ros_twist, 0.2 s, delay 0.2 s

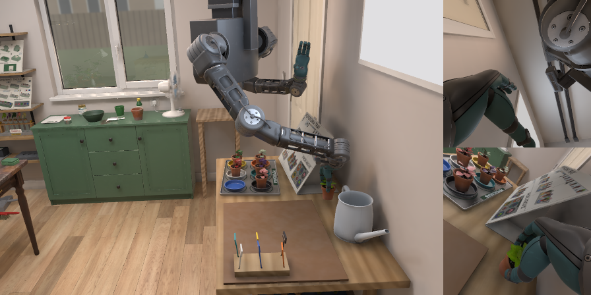R 477 -39 991, 1 1 -100, -57 82 0, 47, tips 16 14 124, 21 74 125, 4 78 126, -13 74 122. L 235 227 1482, 34 -84 42, -1 -45 -89, 96, tips 15 12 123, 21 -106 124, 4 -106 125, -13 -107 122. Base. Camera 893 -1374 1688, -54 77 -36, 83 56 -4

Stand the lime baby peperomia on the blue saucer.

right_twist: {linear: {x: -0.195, y: -0.089, z: 0.012}, angular: {x: -0.01, y: 0.00, z: 1.14}}
right_gripper: {position: 0.032}
right_thumb: {thumb_x: 0.000, thumb_y: 0.000, thumb_z: 0.000}
right_index: {index_x: 0.000, index_y: 0.000, index_z: 0.000}
right_middle: {middle_x: 0.000, middle_y: 0.000, middle_z: 0.000}
right_ring: {ring_x: 0.000, ring_y: 0.000, ring_z: 0.000}
left_twist: {linear: {x: 0.000, y: 0.000, z: 0.000}, angular: {x: 0.00, y: 0.00, z: 0.00}}
left_gripper: {position: 0.096}
left_thumb: {thumb_x: 0.000, thumb_y: 0.000, thumb_z: 0.000}
left_index: {index_x: 0.000, index_y: 0.000, index_z: 0.000}
left_middle: {middle_x: 0.000, middle_y: 0.000, middle_z: 0.000}
left_ring: {ring_x: 0.000, ring_y: 0.000, ring_z: 0.000}
cmd_vel: {linear: {x: 0.000, y: 0.000}, angular: {z: 0.00}}
